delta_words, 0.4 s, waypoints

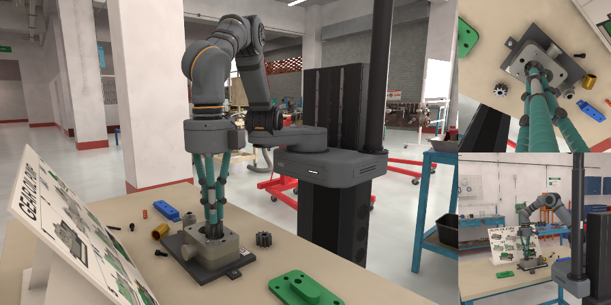R -39 234 532, 0 100 0, -88 0 -47, 11. Base. Camera 1139, -1 19 98, 100 3 0

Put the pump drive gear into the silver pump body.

R down 8 tipaway 0 close 4 B500500500
